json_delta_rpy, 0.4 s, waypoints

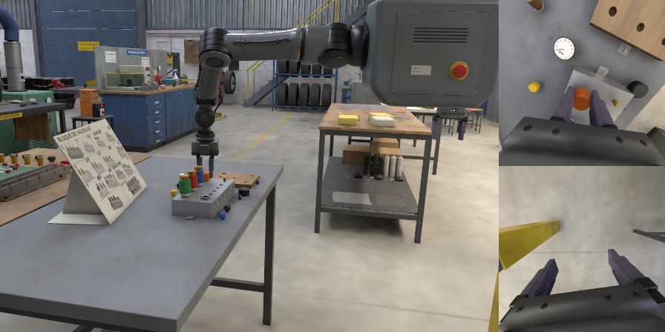R 518 -289 205, 0 0 -100, 0 100 0, 94. L 289 654 81, 0 0 -100, 4 -100 0, 31. Base. Camera -1269 420 485, 97 5 -23, 5 -100 2

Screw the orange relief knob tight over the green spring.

{"right": {"position": {"x": -0.3, "y": -0.2, "z": -0.1}}, "left": {"position": {"x": -2.6, "y": -5.2, "z": -1.1}, "rotation": {"roll": 0.0, "pitch": 0.0, "yaw": -53.2}, "grip": 0.22}, "base": {"forward": -0.2, "left": 0.0, "turn_left": 0.0}}
